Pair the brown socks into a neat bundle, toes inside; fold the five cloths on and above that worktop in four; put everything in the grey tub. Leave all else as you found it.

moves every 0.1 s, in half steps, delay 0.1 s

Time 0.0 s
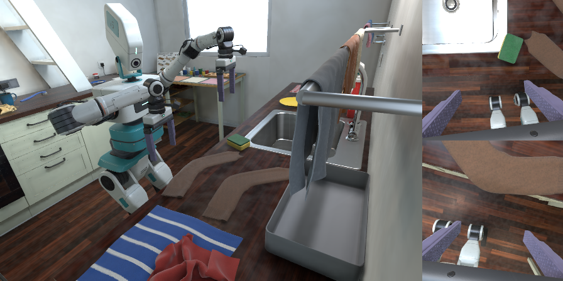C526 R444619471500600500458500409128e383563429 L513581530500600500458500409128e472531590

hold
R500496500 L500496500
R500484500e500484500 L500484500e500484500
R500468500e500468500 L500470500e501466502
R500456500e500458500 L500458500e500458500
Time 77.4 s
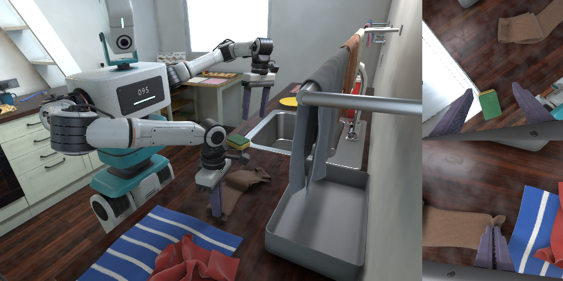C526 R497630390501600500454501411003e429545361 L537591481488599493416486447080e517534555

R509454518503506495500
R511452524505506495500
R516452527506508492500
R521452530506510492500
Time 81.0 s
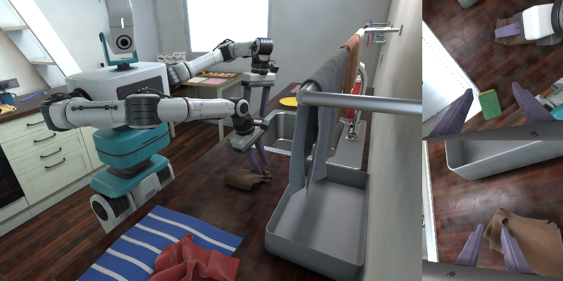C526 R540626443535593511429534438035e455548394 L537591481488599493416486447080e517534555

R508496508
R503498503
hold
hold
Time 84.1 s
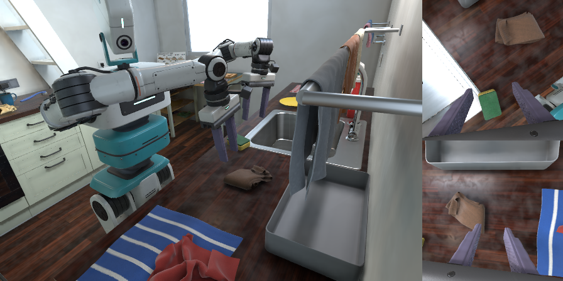C526 R506592409514599509440515421046e433530369 L537591481488599492416486447080e517534555

R425492425498492509503
R428494428498492507500e436498462
R434496433498494507500e440498469
R445498445498496507500e452502476
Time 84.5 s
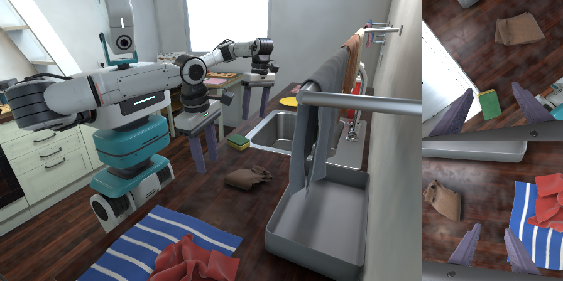C526 R490591393508599508445512418049e418530358 L537591481488599492416486447080e517534555

R459500457497496505500
R479500477
hold
R500500500
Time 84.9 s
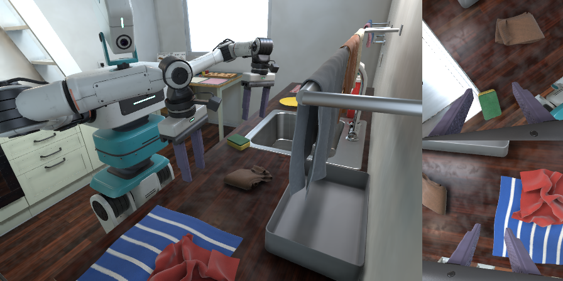C526 R483590385506600507446509416049e409531354 L537591481488599493416486447080e517534555

R501500502501500502500
R500500500 L500500500
hold
L499500496500500500504
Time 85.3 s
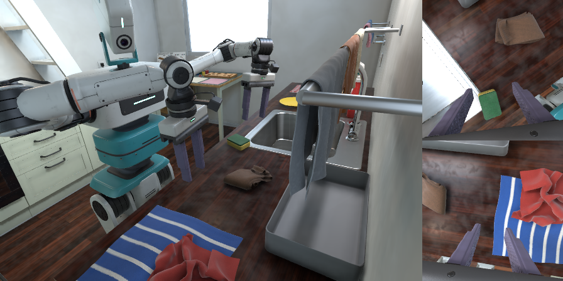C526 R483590385505600508446509416049e410531354 L537591481488599493416486447080e517534555

L493502481499498498500
L485502461496496495511
L478504442495496491500
L473508431495494489508
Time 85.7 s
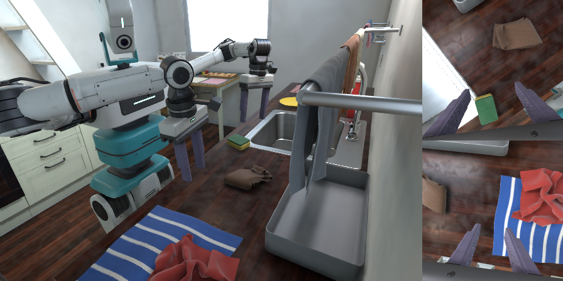C526 R483590385505600508446509416049e410531354 L535591475491599491417488446091e518533553

L472514423495492489500e510482452
L473518418493492489509e508480446
L476522420492494488500
L479526425492492488508
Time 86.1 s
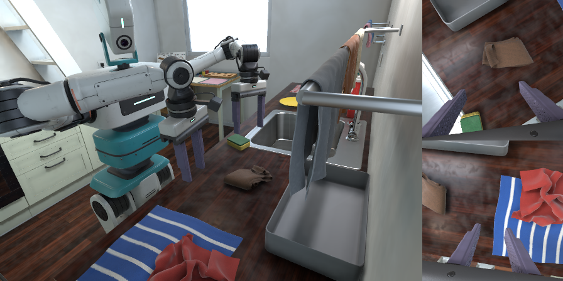C526 R483591385505600508446509416049e410531354 L529595457500599487419493441108e520529542

L483532432492492488500
L487534439492492488509
L491536444492492488500
L494540450492494488503
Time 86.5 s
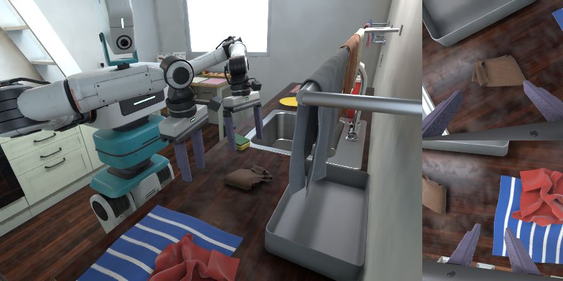C526 R483590385505600508446509416049e410531354 L525602443511598483423498437125e522528530

L498544455490494488500e502504462
L501550460491494490500
L507560465492494492500
L510570470492496494500
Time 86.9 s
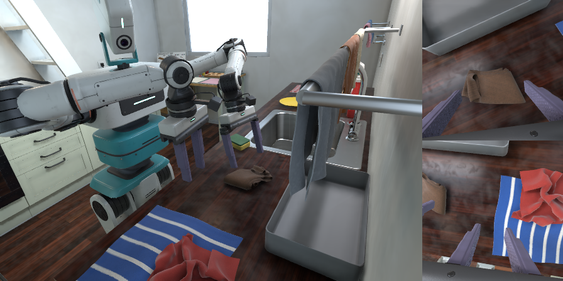C526 R483590385505600508446509416049e410531354 L525612433520595478426500433128e523530521

L507570479495498495500
L502562491497498497500
L501548498
L501536502
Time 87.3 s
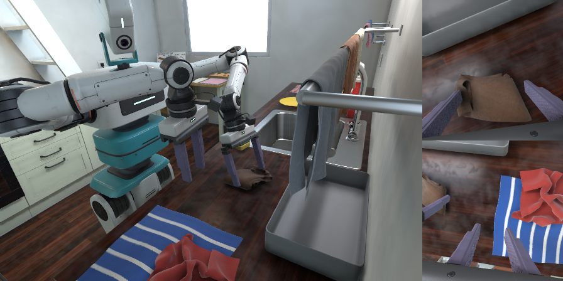C526 R483590385505600508446509416049e410531354 L527627429524594476427500431128e525537515

L500520500
L500506500
hold
hold
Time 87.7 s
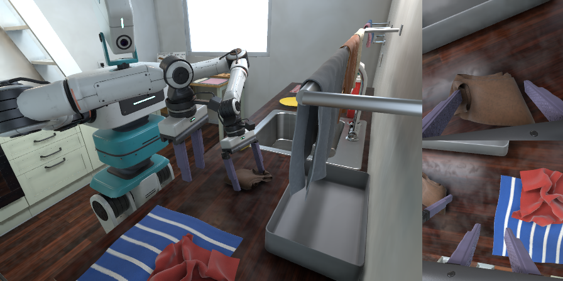C526 R483590385505600508446509416049e410531354 L527630429524594476427501431128e525539514

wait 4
L499504502499500502497
L497506503
L495506505
L495506505501500502497
